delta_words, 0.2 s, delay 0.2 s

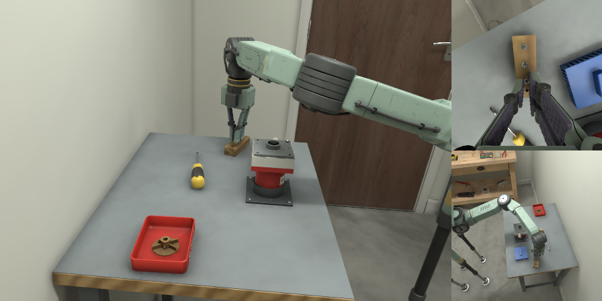R 46 420 992, 0 100 -1, 87 0 -49, 8. Base. Camera 473, 2 43 90, 100 -4 0

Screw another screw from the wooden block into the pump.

R up 29 near 1 tipaway 0 close 2 B500500500
